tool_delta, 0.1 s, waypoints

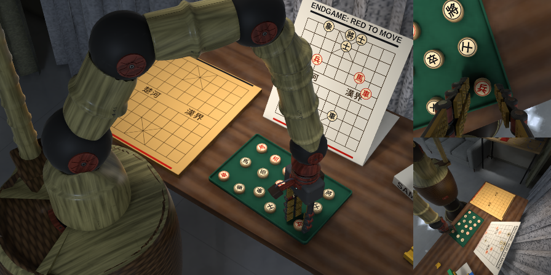R 186 1410 980, 0 100 0, 52 0 -86, 40. Base. Camera 1449, -2 75 67, 100 3 0

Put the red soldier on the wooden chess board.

R500500510500500500500 B500501500
